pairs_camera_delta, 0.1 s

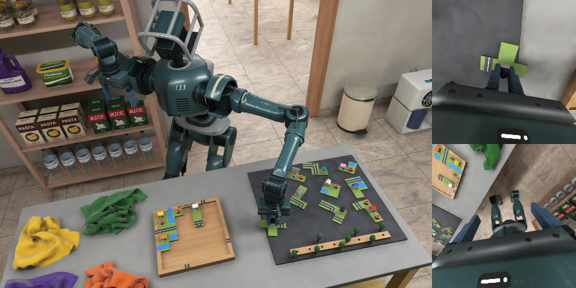R -353 -164 1207, 8 72 69, -87 -29 40, 110. L 211 289 1213, 8 72 69, -99 -1 12, 17. Base. Camera 1090, -8 -72 -69

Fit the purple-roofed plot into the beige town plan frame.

L: position x=-1 y=-8 z=-8 rotation rx=+0.0 ry=+0.1 rz=+0.0 grip=-17
